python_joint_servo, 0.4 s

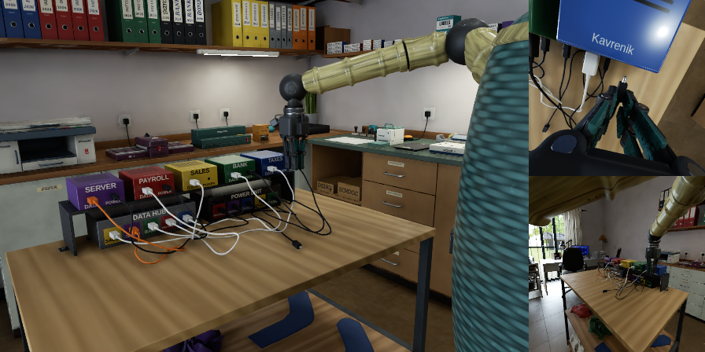R joints 137 59 34 94 -68 -76 41, 736 -516 152, -1 1 -100, -34 -94 0, 12. Torso joints 608. Base. Camera 132 565 398, 54 -81 -23, -84 -55 -2
arm.servo_j([2.383, 1.025, 0.589, 1.646, -1.181, -1.319, 0.716])
arm.gripper.move(0.012)
torso.move(0.608)
base.move(0.000, 0.000, 0.000)

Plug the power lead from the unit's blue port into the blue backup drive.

arm.servo_j([2.364, 1.014, 0.588, 1.625, -1.180, -1.301, 0.704])
arm.gripper.move(0.000)
